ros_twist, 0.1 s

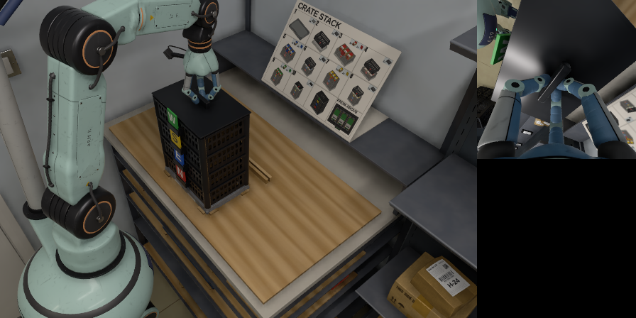R 409 127 346, -5 -1 -100, 100 7 -5, 8, tips 0 -19 147, 4 5 145, -10 5 144. Base. Camera -105 -704 1091, 43 55 -71, 79 -61 0

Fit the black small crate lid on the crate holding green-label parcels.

twist: {linear: {x: -0.002, y: 0.002, z: -0.012}, angular: {x: 0.00, y: 0.00, z: 0.00}}
gripper: {position: 0.000}
thumb: {thumb_x: 0.000, thumb_y: 0.000, thumb_z: 0.000}
index: {index_x: 0.000, index_y: 0.000, index_z: 0.000}
middle: {middle_x: 0.000, middle_y: 0.000, middle_z: 0.000}
cmd_vel: {linear: {x: 0.000, y: 0.000}, angular: {z: 0.00}}
